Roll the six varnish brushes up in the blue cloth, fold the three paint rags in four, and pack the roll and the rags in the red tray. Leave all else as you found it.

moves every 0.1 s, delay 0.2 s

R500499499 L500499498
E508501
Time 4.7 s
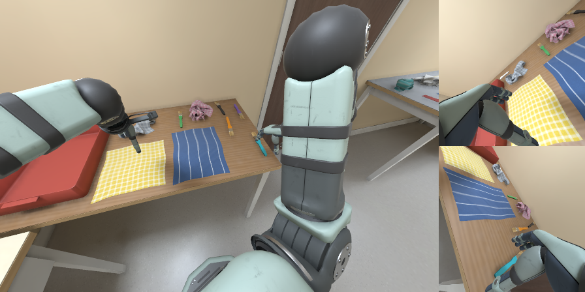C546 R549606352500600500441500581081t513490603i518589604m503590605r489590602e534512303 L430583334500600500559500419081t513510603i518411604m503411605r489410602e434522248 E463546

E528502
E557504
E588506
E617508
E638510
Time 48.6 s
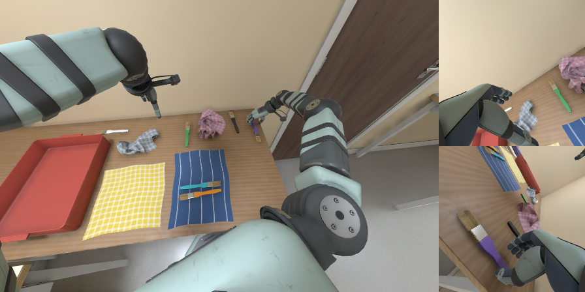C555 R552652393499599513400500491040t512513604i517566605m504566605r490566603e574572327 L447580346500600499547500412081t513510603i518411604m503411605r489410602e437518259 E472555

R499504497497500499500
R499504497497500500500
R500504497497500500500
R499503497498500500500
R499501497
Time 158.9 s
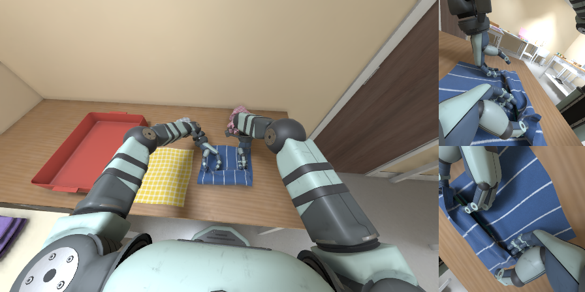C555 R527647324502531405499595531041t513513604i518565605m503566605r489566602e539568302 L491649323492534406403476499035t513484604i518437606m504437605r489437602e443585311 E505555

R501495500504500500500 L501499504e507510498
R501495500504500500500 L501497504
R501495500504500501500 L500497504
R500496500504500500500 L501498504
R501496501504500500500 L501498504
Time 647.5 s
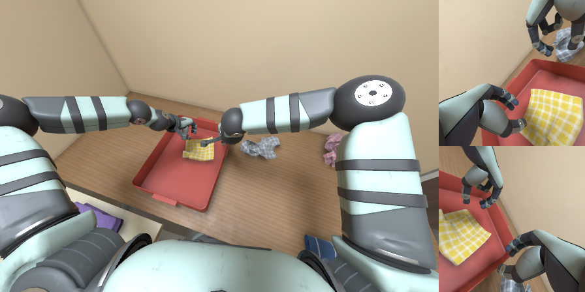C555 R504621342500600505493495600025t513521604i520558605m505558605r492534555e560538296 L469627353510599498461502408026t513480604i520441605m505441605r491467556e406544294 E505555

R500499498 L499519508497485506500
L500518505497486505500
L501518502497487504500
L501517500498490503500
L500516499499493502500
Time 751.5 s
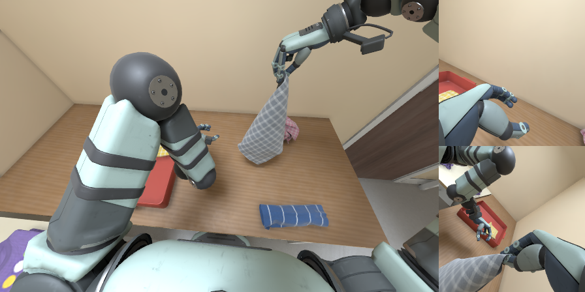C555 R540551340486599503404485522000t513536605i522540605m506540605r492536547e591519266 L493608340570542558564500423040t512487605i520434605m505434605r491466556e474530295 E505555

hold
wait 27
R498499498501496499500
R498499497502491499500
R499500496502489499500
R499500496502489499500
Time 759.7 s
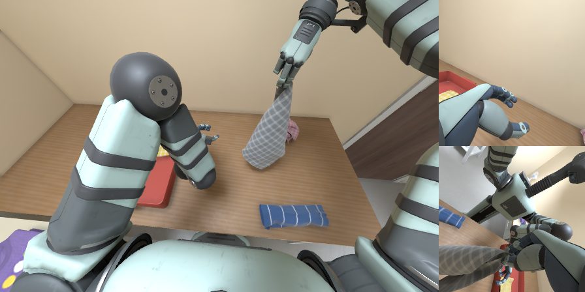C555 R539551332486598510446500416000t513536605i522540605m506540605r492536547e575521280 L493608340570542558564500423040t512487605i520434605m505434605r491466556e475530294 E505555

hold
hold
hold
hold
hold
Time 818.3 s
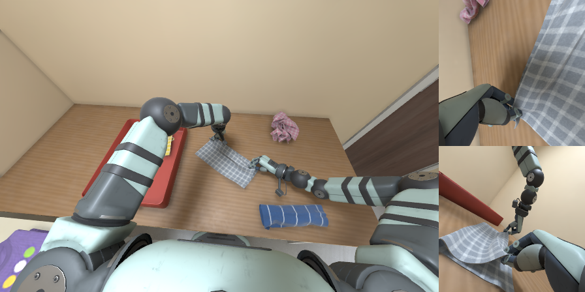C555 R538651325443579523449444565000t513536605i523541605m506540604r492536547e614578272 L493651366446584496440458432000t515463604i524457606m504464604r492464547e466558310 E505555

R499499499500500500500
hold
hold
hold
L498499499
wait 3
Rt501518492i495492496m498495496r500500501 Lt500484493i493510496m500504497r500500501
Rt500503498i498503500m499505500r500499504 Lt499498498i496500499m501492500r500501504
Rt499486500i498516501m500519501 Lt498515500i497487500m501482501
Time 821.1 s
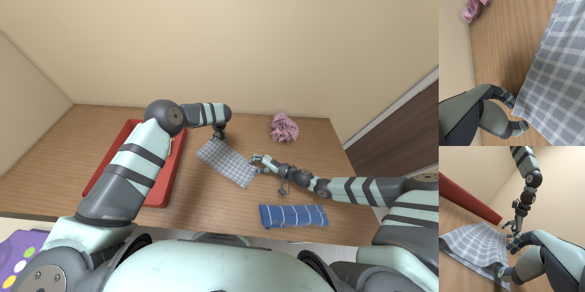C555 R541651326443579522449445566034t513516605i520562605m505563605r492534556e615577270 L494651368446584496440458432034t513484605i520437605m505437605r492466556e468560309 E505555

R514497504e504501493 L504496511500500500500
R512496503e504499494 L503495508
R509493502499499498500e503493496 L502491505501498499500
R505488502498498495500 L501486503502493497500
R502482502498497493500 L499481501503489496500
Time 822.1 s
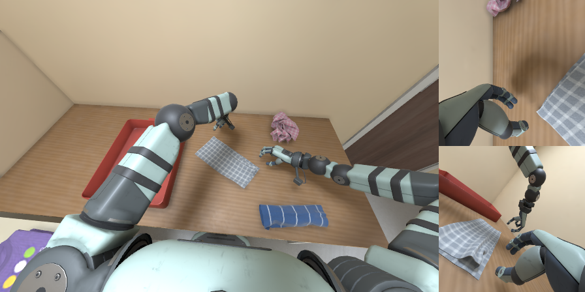C555 R551641329451586516440454565034t513516605i520562605m505563605r492534556e619565264 L498639377452587492450465421034t513484605i520437605m505437605r492466556e474561307 E505555

hold
hold
R498498498
L498499497
hold
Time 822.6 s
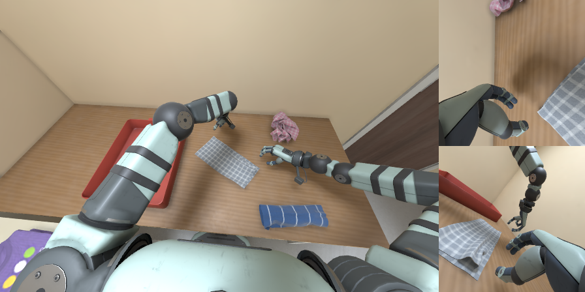C555 R551640329451586515440454565034t513516605i520562605m505563605r492534556e618564263 L498639376453588492450466420034t513484605i520437605m505437605r492466556e473560307 E505555

R499499499
hold
hold
R496498501500499498500 L494498493501495498500e490499503
R493497503499499496500 L489496487503491497500
R491497504498499496500 L487495484504489496500
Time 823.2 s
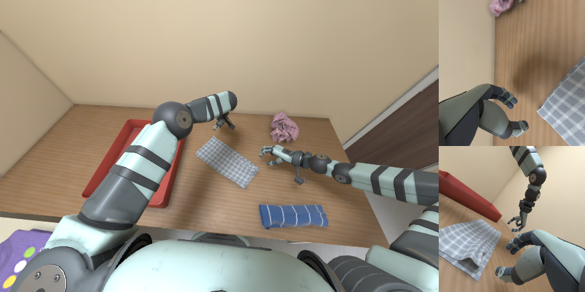C555 R551640329451586515440454565034t513516605i520562605m505563605r492534556e618564263 L497639376453588492451466420034t513484605i520437605m505437605r492466556e473560308 E505555

R490497504498498496500 L488495482504488495500
R490498505498497495500 L489496481504487495500
R489498506498498495500 L491496481504486495500
R489498506498498495500 L492497480504486494500
R488498506498498495500 L492497480504485494500
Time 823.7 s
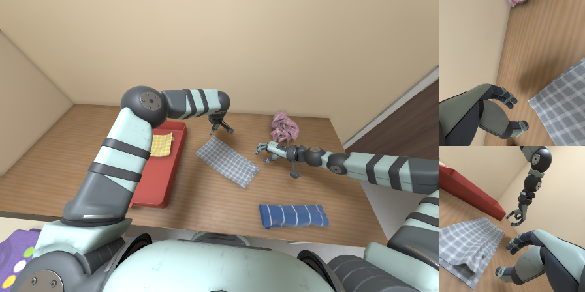C555 R547639332458590510434462564034t513516605i520562605m505563605r492534556e615560268 L492637367463592489468476408034t513484605i520437605m505437605r492466556e460552309 E505555

R486498506498497494500 L492498479504484494500
R485498507497497494500 L494498478505484494500
R485498508497497494500 L495498478505484494500
R485499507498498494500 L495499478505484494500
R485500507498498494500 L496500478505484494500
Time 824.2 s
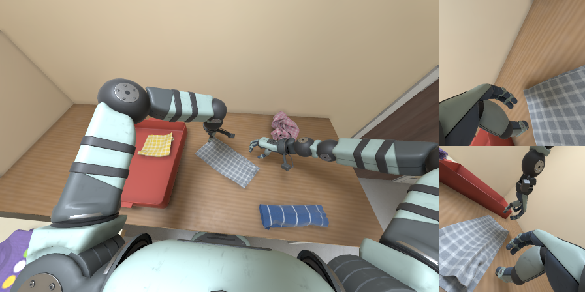C555 R540639336467594504427472563034t513516605i520562605m505563605r492534556e608555276 L489636356477597488494487401034t513484605i520437605m505437605r492466556e452547309 E505555

R484500508498497495500 L497500477505484494500
R483500508497497495500 L500501477505484493500e508495498
R483502507497498494500 L502504478505484493500e516493496
R483504507498498494500 L505506478505484494500e522495496
R482506507498497495500 L507508478504484494500e525498496
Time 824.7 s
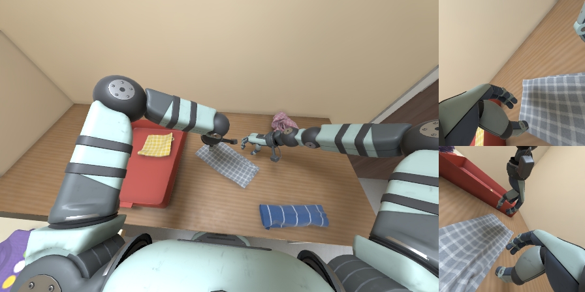C555 R533639341477597498422483560034t513516605i520562605m505563605r492534556e598551285 L489637344492599493523495403034t513484605i520437605m505437605r492466556e451545308 E505555

R482507507498497495500 L509509480504485495500e528499495
R483507507498498495500 L510510481504486495500e527502495
R484506507498498495500 L510510481504487495500e529503493
R484507506498498495500 L510510481504487495500e529503492
R484507506499498496500 L511509483504488495500e528504491
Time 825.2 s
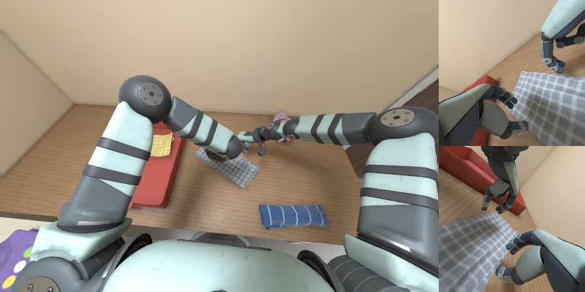C555 R524643345487599492418494557034t513516605i520562605m505563605r492534556e586551293 L494642334503600501549499413034t513484605i520437605m505437605r492466556e465544306 E505555

R487506505499498497500 L510509485503490496500
R492503502499499498500 L506505491502494498500
hold
R499499500
L499499499500500499500
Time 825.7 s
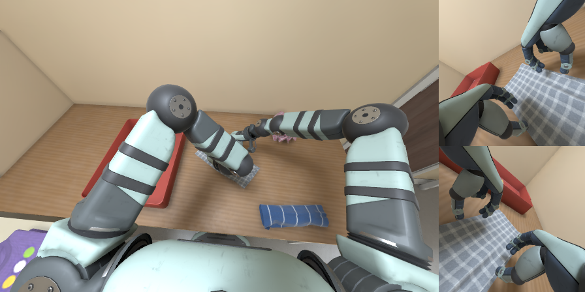C555 R518646348493599489416500554034t513516605i520562605m505563605r492534556e577553298 L499646327509599508563500422034t513484605i520437605m505437605r492466556e477546302 E505555

hold
hold
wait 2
R500500499 L500499500
hold
R500499499 L500500500
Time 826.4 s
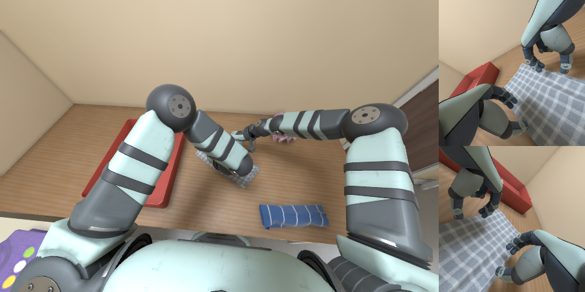C555 R518646348493599490416500554034t513516605i520562605m505563605r492534556e576553298 L499646327510599508563500422034t513484605i520437605m505437605r492466556e477546302 E505555

hold
hold
R499502499 L499502498
R499505499 L499505498
R499506498 L499506499
R499507498 L499507499
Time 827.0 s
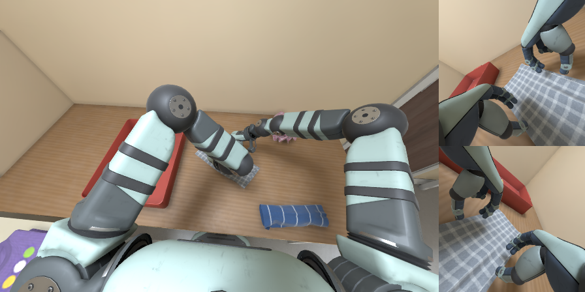C555 R518646348493599490416500554034t513516605i520562605m505563605r492534556e577553298 L499646327510599508563500422034t513484605i520437605m505437605r492466556e477546302 E505555

R499508498 L499508498
R499508498 L500508498
R499507498 L500508498
R499507498 L499508498
R499506499 L499506499
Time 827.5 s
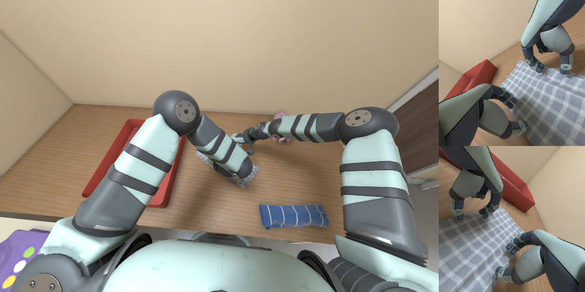C555 R518651348493599490416500554034t513516605i520562605m505563605r492534556e576556299 L499651327510599508563500422034t513484605i520437605m505437605r492466556e479550303 E505555

R499505499 L499505499
R500503499
hold
hold
L499500499
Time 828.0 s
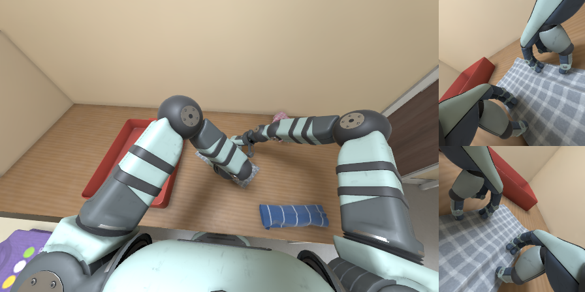C555 R518654347493599490416500554034t513516605i520562605m505563605r492534556e575559299 L499654327510599508563500422034t513484605i520437605m505437605r492466556e480552303 E505555

hold
R499500499 L500501499
R499501499 L500501499
R499502498 L499502499
R499502498 L499502499
R499503498 L500502499
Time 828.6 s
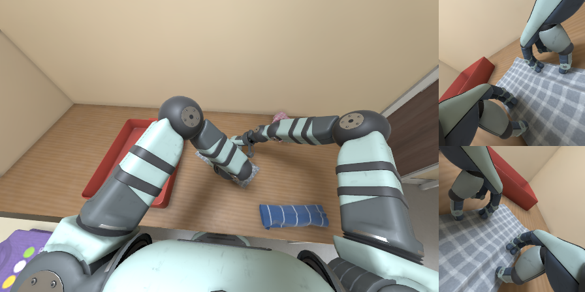C555 R518655347493599490416500554034t513516605i520562605m505563605r492534556e575559299 L500655327510599508563500422034t513484605i520437605m505437605r492466556e480553303 E505555

L500503499m500500501
Rm500500501
hold
hold
Rt500504500i500498500m500498500 L500502499t500496500i500503501m500502501
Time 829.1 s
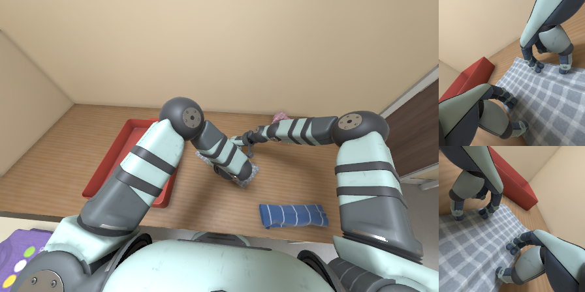C555 R518655348493599490416500554034t512516605i520562605m505562605r492534556e575559300 L499655327509599508563500422035t513485605i520437605m505438605r492466556e480554304 E505555

Rt500505500i500496500m500496500 Lt500494500i500504501m500504501
R500502499t500505500 Li500505500m500504500
Rt500505500i500496501m500496501 Lt500495500i500507500m500505501
R500502499500500499500t500505500i500496501m500496501 Lt500495500i500507500m500505501
Rt500505500i500495500m500496500 Lt500495500i500506500
Rt500506500i500493500m500495500 Lt500495500i500507500m500505500
Rt500505500i500493500m500495500 Lt500495500i500507500m500505500
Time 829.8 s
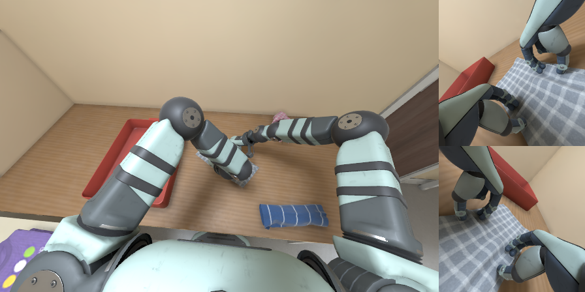C555 R518655348493599490416500554025t512520605i520557606m505558605r492534556e575559300 L499655327509599508563501422022t513478605i520445606m506443605r492466556e480553303 E505555

Rt500506500i500494500m500495500 Lt500495499i500507499m500505500
Rt500507499i500493499m500495500 Lt500494499i500508499m500505500
Rt500507499i500493499m500495500 Li500507499m500504500
Rt500507499i500494500m500495500 Lt500496500m500504500
R500502498499500499500i500495500m500495500 Lt500495500i500506498m500504500
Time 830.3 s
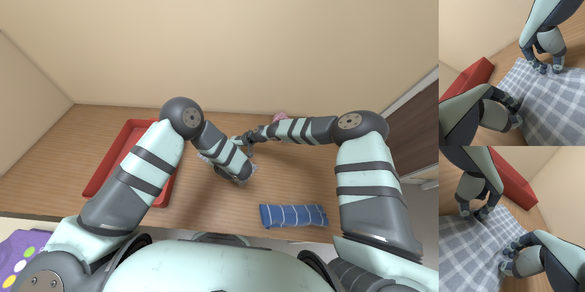C555 R518655348494599490416500554012t513526605i520547606m506553605r492534556e575559300 L500655327509599508563500422007t513472604i520455606m506450605r492466556e480553303 E505555

Rt500505500i500495499m499495500 Lt500494500m499504501
R501503499t500505500m499495500 L500503498t500497499i499504499m499501500
Rt500506500i499496499m500494500 Lt500489496i497505498m499504498r500500499
Rt500507499m500497500 L500503498t501481493i496509497m499508496r500500497
Rt500508497i498495498m500497498 Lt502476490i496511495m499510495
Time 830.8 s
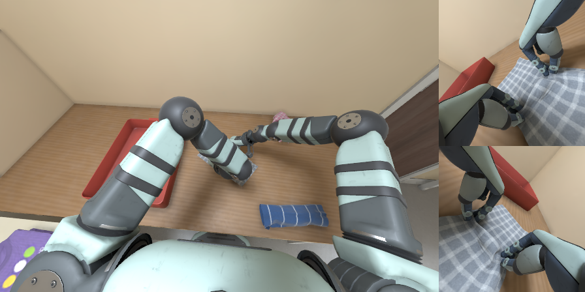C555 R517655348494599490416500554000t513531605i521541605m505547605r492534556e575559300 L500655328510599508563500422004t513472606i522458605m505453606r492466556e480553303 E505555

Rt501516494i496492497m499494497r500500498 Lt502477491
R501502499t502523490i495489495m499490495 Lr500500498
Rt502524490i495488495r500500497 L499502499r500500498
Lr500500498
Rr500500498 Lr500500498
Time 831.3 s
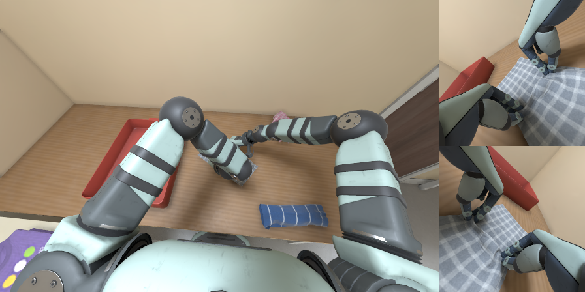C555 R518655348494599490416501554000t513533605i520541605m505544605r492534554e575559300 L500655327510599508563500422000t513470605i523459605m504456604r492466552e480553304 E505555

Rr500500498 Lr500500498
Rr500500498 Lr500500498
R500499500r500500498 L499499499r500499498
R500493499r500500498 L499494499
R500488499r500500498 L499489499r500499499
R500486499r500501498 L499485498r500499499
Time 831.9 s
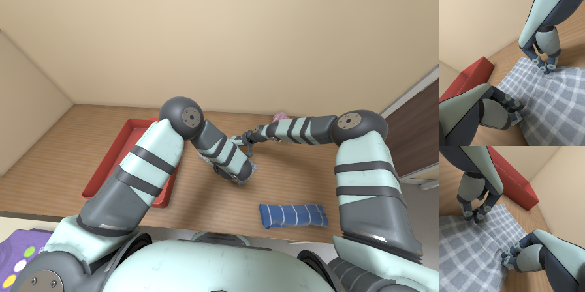C555 R518655347494599489416501554000t512534605i519540605m505543605r492534550e575559300 L500655327510599508563500422000t513468605i523459605m504457603r492466549e480553303 E505555

R500485499 L499485498
R499486498 L499486499r500499499
R499489499r500501499 L499490500
L499495500
hold
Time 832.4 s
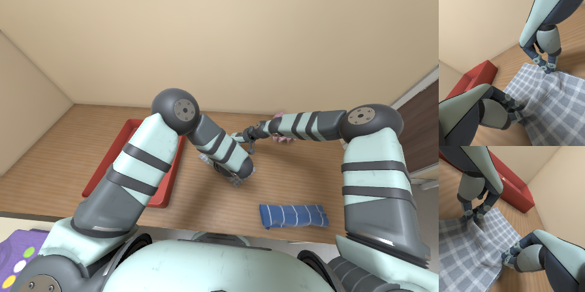C555 R518648347494599490416501554000t511535605i519539605m505543604r492535548e576553298 L500648327510599508563500422000t513468604i523459605m504457603r492464547e478547302 E505555

hold
Rr500501500
R499497499 L499498499
R499488499 L499488499
R499477499 L500477499
R499471498 L499471498
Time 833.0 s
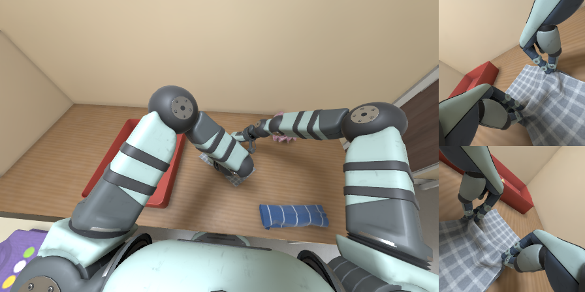C555 R518646347494599489416501554000t511535605i519539605m505543604r492536547e576552298 L500647327510599508563500422000t513468604i523459605m504457603r492464547e478546302 E505555

R500470498 L499470498e493476491
R500470499 L499470498e496473486
R499470500500501501500 L500470499
R499470499500502501500 L499470499500502501500
R499470498500504500500 L498470499500504500500e483483495
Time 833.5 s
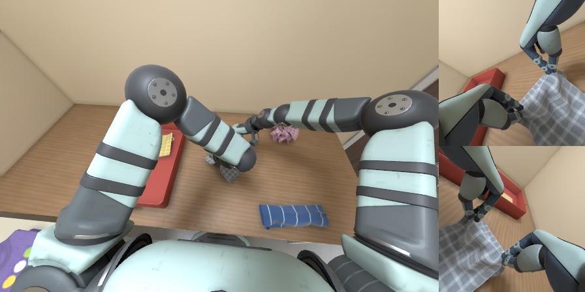C555 R518632347494599490416501554000t511535605i519539605m505543604r492537547e577543294 L500632327510599508563500422000t513468604i523459605m504457603r492464547e475534297 E505555

R496468496500510500500 L492468501500509500500e471482497
R491468494500515500500 L485468503500515500500
R486468490500518500500 L477468504500519500500
R483469488500519500500 L471469505500519500500
R481474487500519499500e489481489 L468474505500519500500
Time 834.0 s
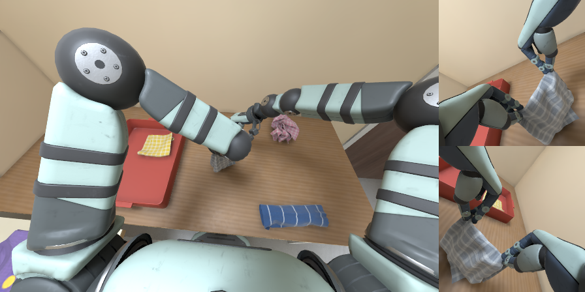C555 R516615346492599491425500566000t511535605i519539605m505542604r492537547e578532287 L497615327510599506552500414000t513468604i523459605m504457603r492464547e462522293 E505555

R480479486499519500500e485483492 L468480505500519500500
R480486486498519501500e481485494 L471486504498519501500
R480491486497519501500 L473490503497519502500
R480494485496519502500 L475493501496519502500
R479493484495518503500 L475493500495518503500
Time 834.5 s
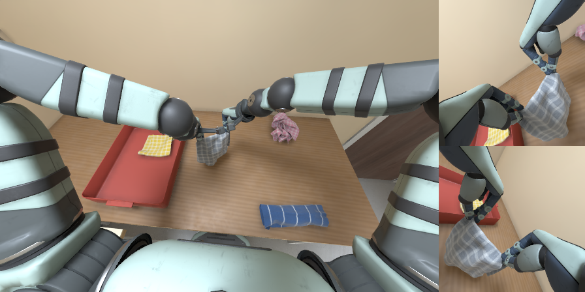C555 R507602340488599493453500588000t511535605i519539605m505542604r492537547e572521281 L481602331511599501518499402000t513468604i523459605m504457603r492464547e429517287 E505555

R478494483495518503500 L476494500496518503500
R477495483495518502500 L477495500496518503500
R476496483495517502500 L477496499496517503500
R476497483496517503500 L478496499496517503500
R477497483496516503500 L479496498496516503500
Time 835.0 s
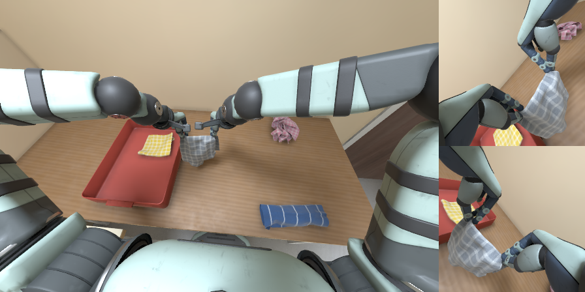C555 R494599331482598490486507599000t512536605i519539605m505542604r492537547e558515279 L467599331505599490483491402000t513467604i523459605m504457603r492464547e406524279 E505555

R477497483496515502500 L480497498496515502500
R477498483497515502500 L481497497496515502500
R477499483497514502500 L481498496497514503500
R478499483496513502500 L482499497497513503500e492509497
R480499485497511502500 L485499497497512502500
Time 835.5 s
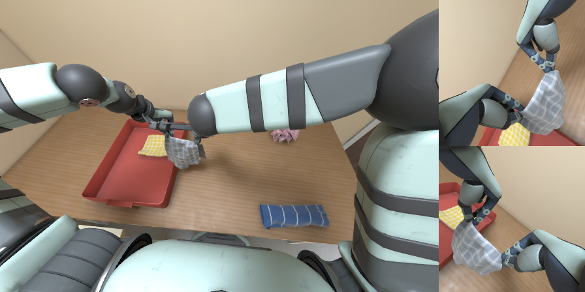C555 R481597323474596490515514598000t512536605i519539605m505542604r492537547e542514276 L455597331497598482456483412000t512467604i523459605m504457603r492464547e396531273 E505555

R489500491499507501500 L492499498498507501500
hold
R502499498500500501500
hold
hold
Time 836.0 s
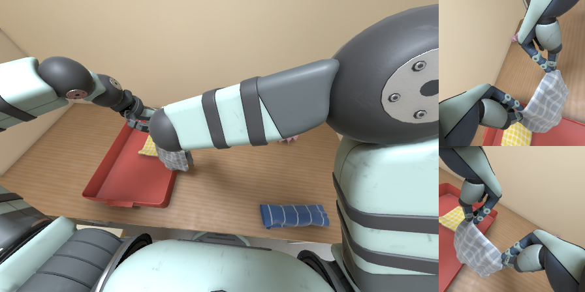C555 R472597317471595491531518593000t512536605i519539605m505542604r492537547e534515274 L448597330491597479442478421000t513467604i523459605m504457603r492464547e393533271 E505555

hold
hold
hold
R502499499 L502499498
L503499498
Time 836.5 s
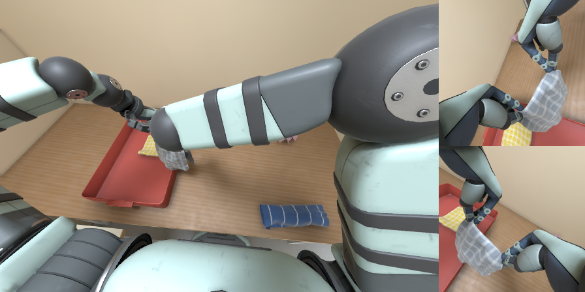C555 R472597317470595491530519593000t512536605i519539605m505542604r492537547e534515274 L448597330491597479443478421000t512467604i523459605m504457603r492464547e393533271 E505555

R502499499
hold
hold
hold
R501499499
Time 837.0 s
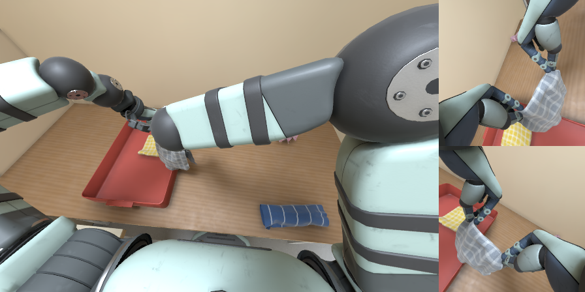C555 R472597317470595491530519594000t512536605i519539605m505542604r492537547e534515274 L448597330491597479443478421000t512467604i523459605m504457603r492464547e393533271 E505555

hold
hold
hold
hold
hold
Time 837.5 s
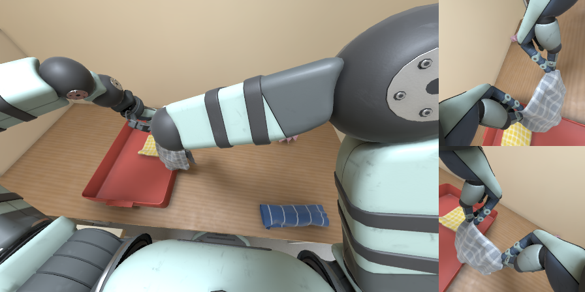C555 R472597317470595491530519594000t512536605i519539605m505542604r492537547e534515274 L448597330491597479443478421000t512467604i523459605m504457603r492464547e393533271 E505555

Re501505508
Re505512517
Re506516521
R501500499e505518520
Re504517518
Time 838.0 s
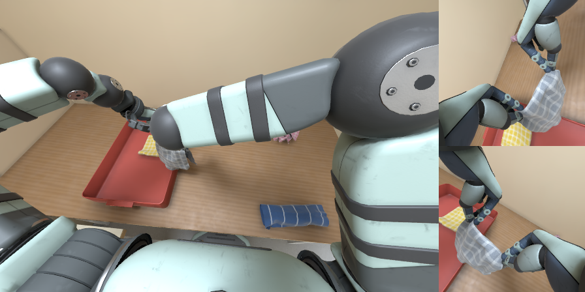C555 R472597317470595491530519594000t512536605i519539605m505542604r492537547e535517277 L448597330491597479443478421000t512467604i523459605m504457603r492464547e393533272 E505555

hold
hold
hold
hold
hold
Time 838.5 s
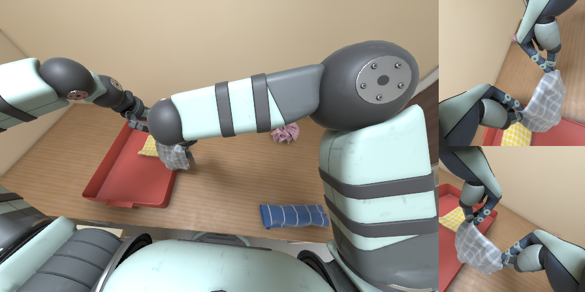C555 R472597317470595491530519593000t512536605i519539605m505542604r492537547e537523284 L448597330491597479443478421000t512467604i523459605m504457603r492464547e393533271 E505555

B500501501
B500505509
B500512524
B500521540
B499529553
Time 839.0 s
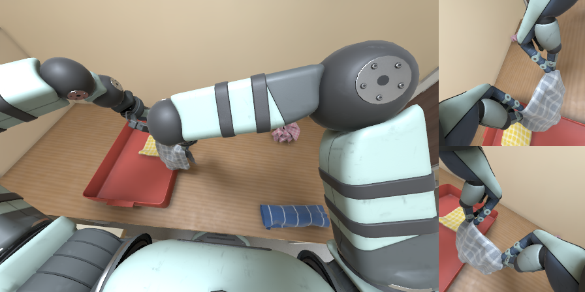C555 R472597317470595491530519594000t512536605i519539605m505542604r492537547e536523284 L448597330491597479443478421000t512467604i523459605m504457603r492464547e392533271 E505555

B499534562
B498536566
B498535566
B499532561
B499527551
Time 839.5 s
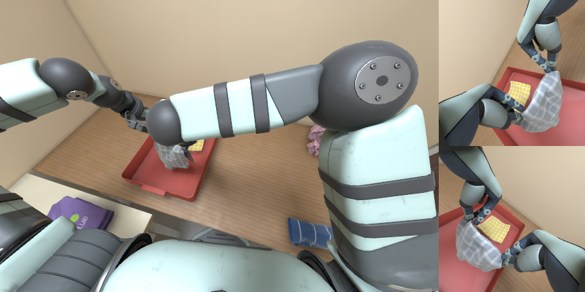C555 R472598317470595490530519593000t511536605i519539604m505542604r492537547e537523283 L448598329491597479443478421000t512467604i523459605m504457603r492464547e393533271 E505555

Rt504520491 B499520538
B500512523
hold
hold
hold
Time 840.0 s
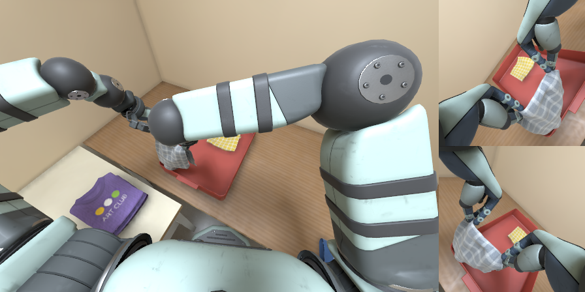C555 R473597317470595491530519593000t511536604i519539604m505542604r492537547e539523284 L449598330492597479443478421000t512467604i523459605m504457603r492464547e395533272 E505555

hold
hold
hold
hold
hold
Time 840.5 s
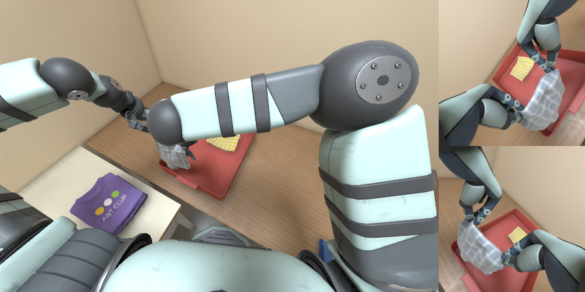C555 R472597317470595491530519593000t511536604i519539604m505542604r492537547e537523284 L448597330491597479443478421000t512467604i523459605m504457603r492464547e393533271 E505555

hold
hold
hold
hold
hold
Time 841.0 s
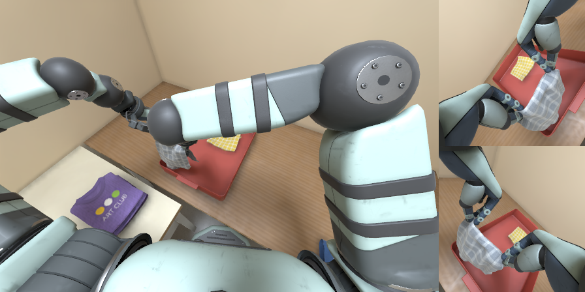C555 R472597317470595491530519593000t511536604i519539604m505542604r492537547e537523284 L448597330491597479443478421000t512467604i523459605m504457603r492464547e393533271 E505555

hold
hold
hold
hold
hold
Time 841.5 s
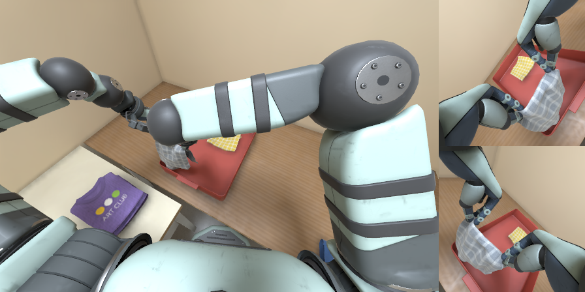C555 R472597317470595491530519593000t511536604i519539604m505542604r492537547e537523284 L448597330491597479443478421000t512467604i523459605m504457603r492464547e393533271 E505555

hold
hold
hold
hold
hold
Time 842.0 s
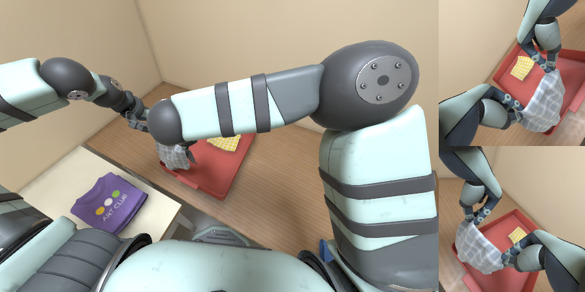C555 R472597317470595491530519593000t511536604i519539604m505542604r492537547e537523284 L448597330491597479443478421000t512467604i523459605m504457603r492464547e393533271 E505555

hold
hold
hold
hold
hold
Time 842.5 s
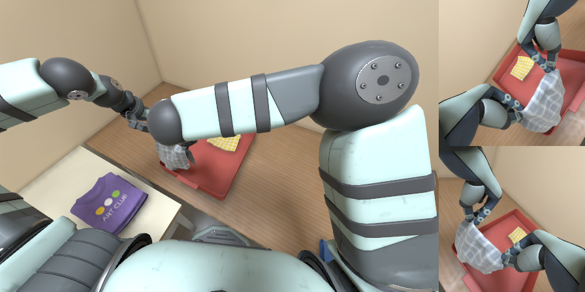C555 R472597317470595491530519593000t511536604i519539604m505542604r492537547e537523284 L448597330491597479443478421000t512467604i523459605m504457603r492464547e393533271 E505555

hold
hold
hold
hold
R503507501499501503500 L502506501499501503500
